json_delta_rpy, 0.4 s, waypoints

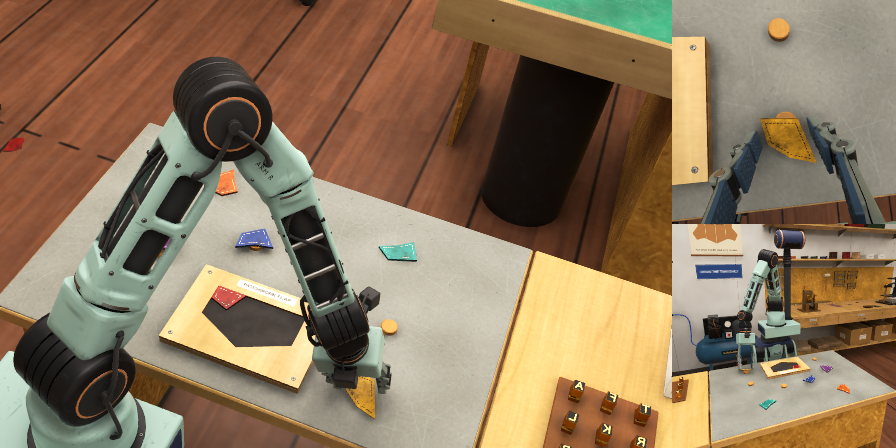R 342 -291 39, 35 -11 -93, 16 -97 17, 60. Base. Camera -469 -412 1209, 68 17 -71, 34 -94 10

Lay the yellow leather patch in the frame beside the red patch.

{"arm": {"position": {"x": 2.2, "y": -0.6, "z": -4.8}, "rotation": {"roll": 0.2, "pitch": 0.0, "yaw": 0.0}, "grip": 0.41}, "base": {"forward": -0.1, "left": 0.1, "turn_left": 0.0}}
